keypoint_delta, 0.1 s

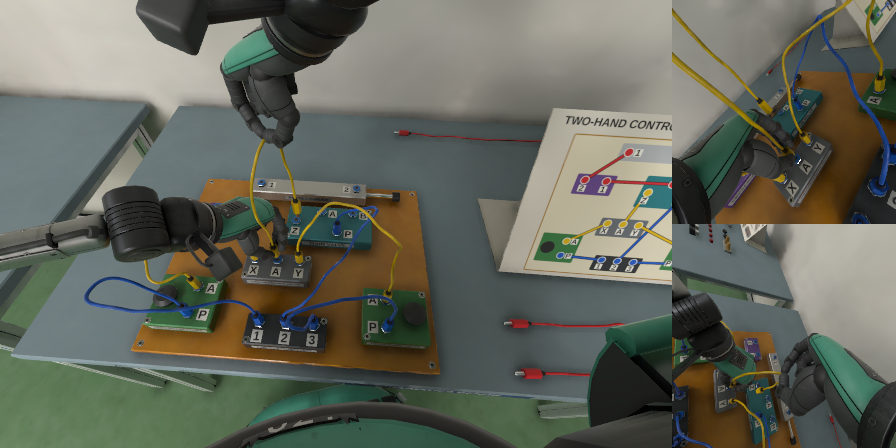R -76 221 281, 0 100 0, -72 0 70, 0, tips 17 39 107, 19 52 107, 7 45 63, -10 43 56, -22 42 51. L -99 427 255, 17 98 1, -55 10 -83, 6, tips 16 -35 124, 24 -56 125, 6 -56 125, -10 -43 56, -22 -41 51. Base. Head -11 49. Camera 1316, 2 81 58, 100 -2 0

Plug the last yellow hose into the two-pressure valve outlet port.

R500507500t501507496i501495497m500500500r499499500l501499500 L501502501502500504495502495t499488496i499505498m500508496r500500500l501500500 B500500500
